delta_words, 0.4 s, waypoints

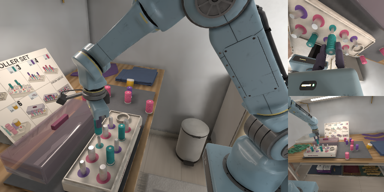R -132 350 441, 0 100 1, -48 -1 88, 23. Base. Camera 523, 4 50 87, 100 -7 0

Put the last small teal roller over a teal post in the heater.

R left 1 down 27 near 1 tipaway 0 close 22
